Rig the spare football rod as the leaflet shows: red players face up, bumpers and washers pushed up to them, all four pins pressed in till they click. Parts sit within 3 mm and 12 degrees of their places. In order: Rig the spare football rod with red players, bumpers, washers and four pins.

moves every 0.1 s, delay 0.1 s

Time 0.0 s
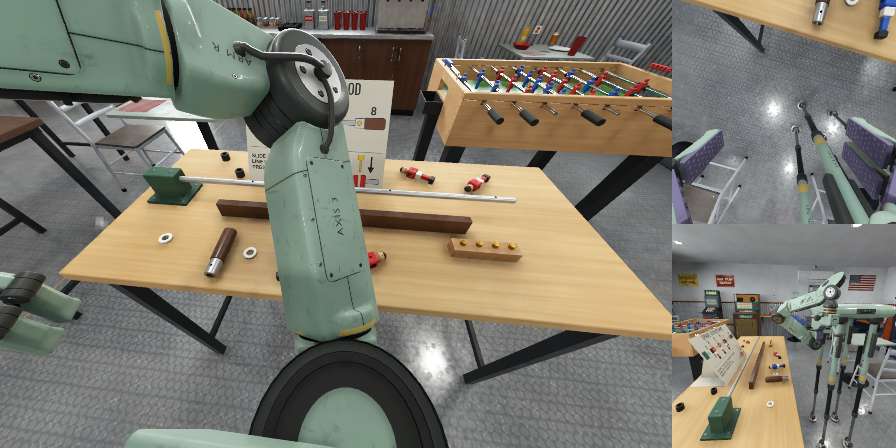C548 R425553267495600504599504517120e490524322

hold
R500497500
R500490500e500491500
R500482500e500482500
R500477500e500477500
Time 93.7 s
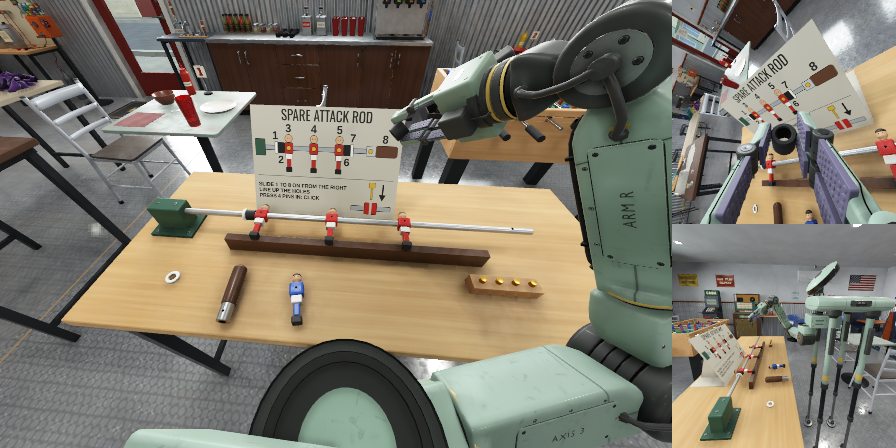C548 R537545353457555572569571486028e593583266

R555517492494506508500
R554519493494506508500
R554521494494506508500
R552521495494506507500
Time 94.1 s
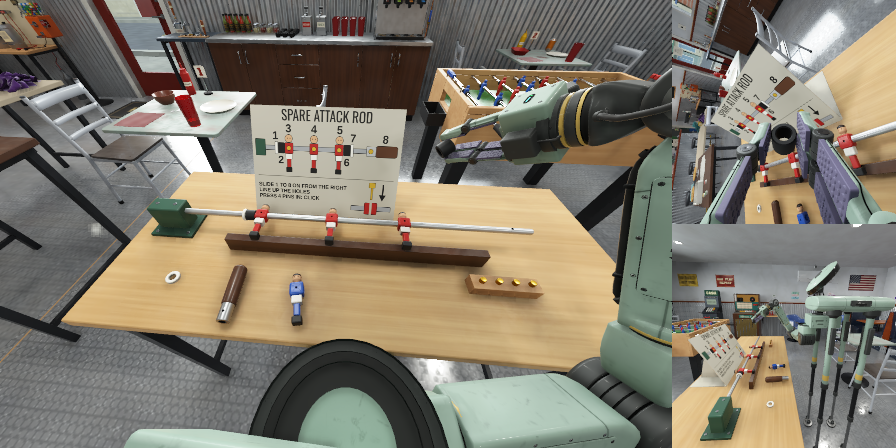C548 R560553349457556571558577474028e593592257

R552522495494506507500
R552524496494506507500
R552526496494507508500
R552526497494507508500
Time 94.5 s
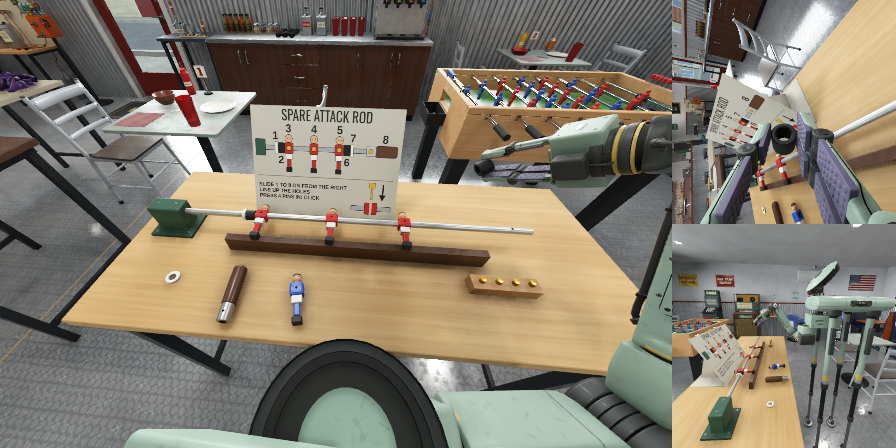C548 R582562347456557569547580463028e592598252

R551526497494507508500
R550528497493506507500
R549529497493506507500e500500503
R549529497494507508500
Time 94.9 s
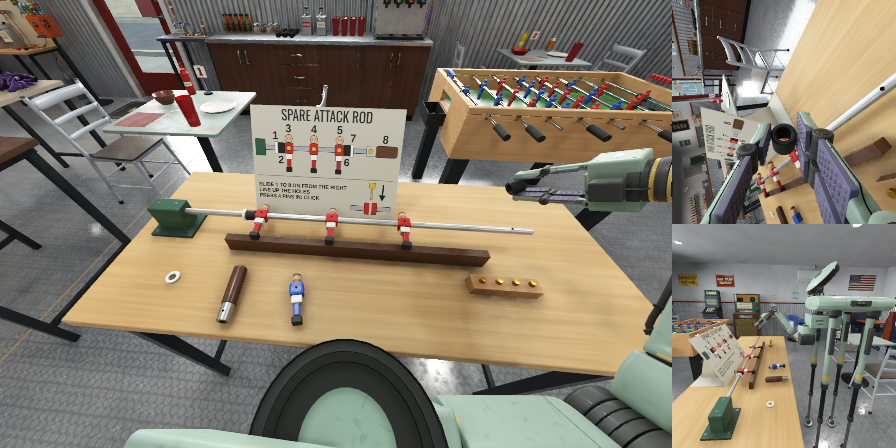C548 R603574346455558568533581452028e592599250

R548530498493507508500
R547531498493507508500
R546533498493508508500
R545536498492509508500
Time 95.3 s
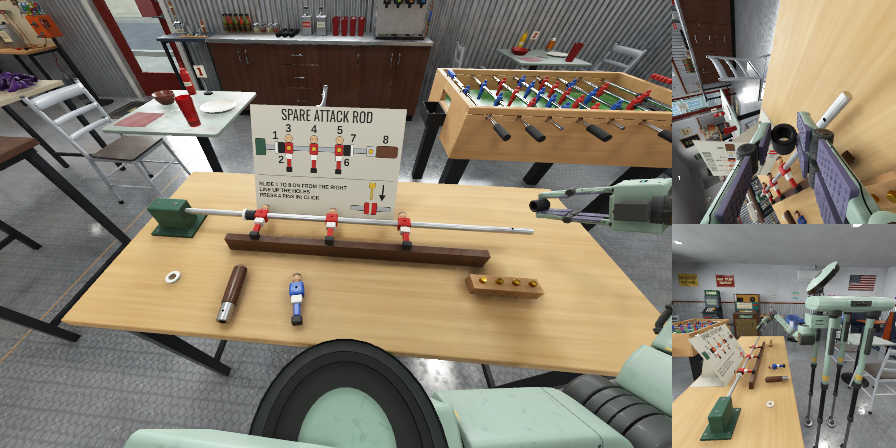C548 R623587345454559567518580442028e592597253

R539537498492509508500
R532538498492509509500
R516534500493507508500
R502527501494506506500
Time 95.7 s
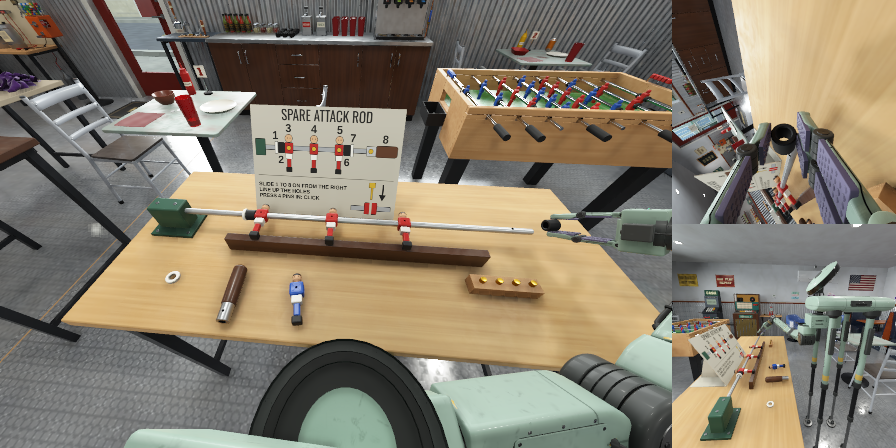C548 R638603343453559566500574433028e593593258

R496516501
hold
hold
hold
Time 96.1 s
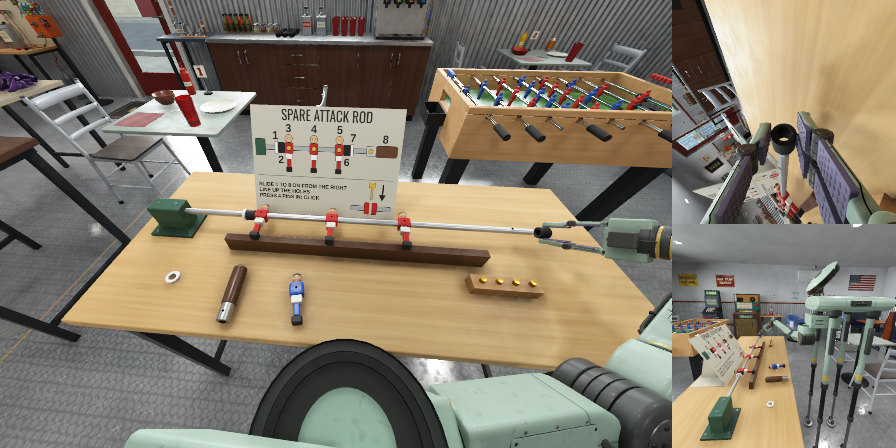C548 R637608344454560565494571430028e592597258

hold
R495500501500500501500
R490500501
R488500501
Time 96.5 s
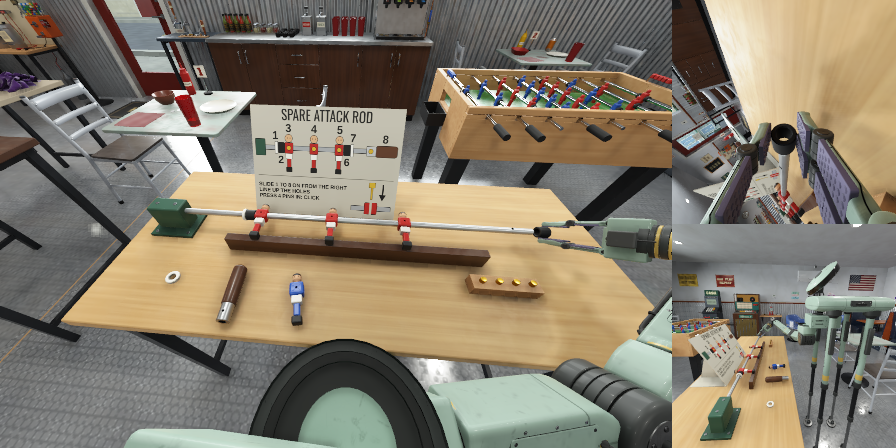C548 R636608344453560565494571430028e592597258

R490500501
R489500501
R488500501
R488500502
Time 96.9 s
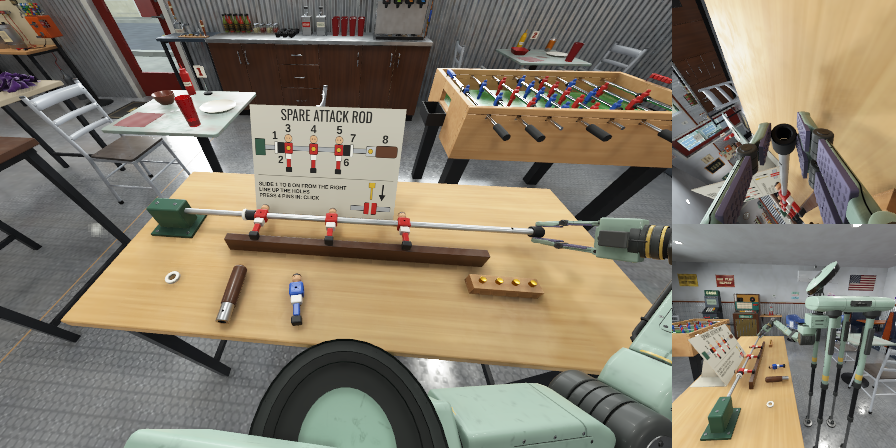C548 R632608344453560565494571430028e591601255

hold
hold
R489500502
R481500502500500501512
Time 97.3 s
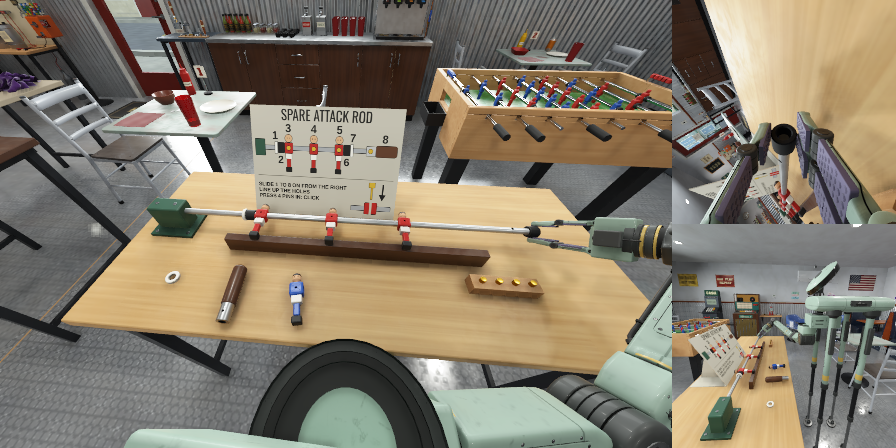C548 R630608344454560565494571430028e591603253

R484500502
hold
hold
R501498498
